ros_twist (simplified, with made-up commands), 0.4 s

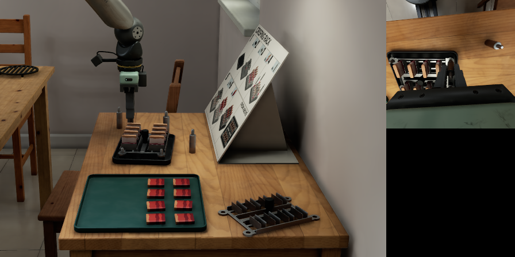R 524 252 79, 0 0 -100, 0 100 0, 15. Base. Camera 600 -1338 564, 6 95 -31, 100 -5 2

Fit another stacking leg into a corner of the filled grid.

twist: {linear: {x: 0.000, y: 0.001, z: -0.038}, angular: {x: 0.00, y: 0.00, z: 0.00}}
gripper: {position: 0.000}
cmd_vel: {linear: {x: 0.000, y: 0.000}, angular: {z: 0.000}}
